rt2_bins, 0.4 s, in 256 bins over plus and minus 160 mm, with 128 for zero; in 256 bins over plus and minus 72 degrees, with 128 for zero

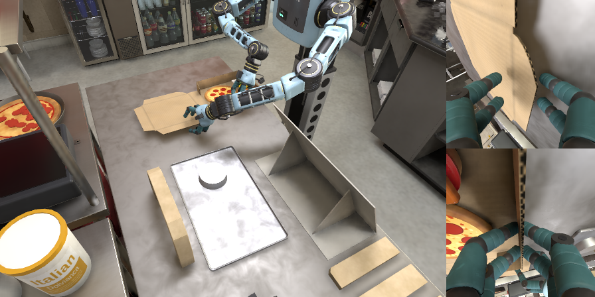R 435 121 62, 50 18 -85, 1 98 21, 0, tips 18 -7 130, 19 5 130, -19 7 130, -19 -5 130. L 661 139 41, 37 -62 -69, 0 74 -67, 47, tips 18 31 131, 19 -31 131, -19 -31 131, -19 31 131. Base. Camera 945 963 811, -31 -60 -73, -89 46 0

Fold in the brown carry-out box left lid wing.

0 128 133 108 117 128 128 255 128 128 128 128 128 128 128 128 128 128 128 128 128 125 128 128 128 128 148 128 128 128 128 128 128 128 128 128 128 128 128 128 128 128
